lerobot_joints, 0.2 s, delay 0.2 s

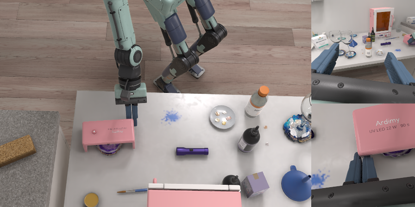R joints 86 25 37 115 16 -14 139, 246 -592 49, 46 -40 -79, -66 -75 0, 7. L joints 17 1 3 146 101 65 0, 293 72 288, 57 -82 -7, -81 -54 -24, 94. Torso joints 260. Camera 625 -937 1199, -29 34 -89, 72 69 4
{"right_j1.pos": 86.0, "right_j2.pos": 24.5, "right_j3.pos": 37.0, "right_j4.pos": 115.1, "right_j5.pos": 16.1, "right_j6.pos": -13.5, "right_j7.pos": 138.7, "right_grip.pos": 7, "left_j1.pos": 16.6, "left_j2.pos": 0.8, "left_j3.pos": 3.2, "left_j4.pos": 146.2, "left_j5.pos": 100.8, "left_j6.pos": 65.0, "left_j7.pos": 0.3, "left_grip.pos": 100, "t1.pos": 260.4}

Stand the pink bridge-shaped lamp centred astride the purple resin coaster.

{"right_j1.pos": 86.0, "right_j2.pos": 26.9, "right_j3.pos": 36.8, "right_j4.pos": 114.5, "right_j5.pos": 15.4, "right_j6.pos": -15.0, "right_j7.pos": 138.1, "right_grip.pos": 21, "left_j1.pos": 16.6, "left_j2.pos": 0.8, "left_j3.pos": 3.2, "left_j4.pos": 146.2, "left_j5.pos": 100.8, "left_j6.pos": 65.0, "left_j7.pos": 0.3, "left_grip.pos": 100, "t1.pos": 260.5}
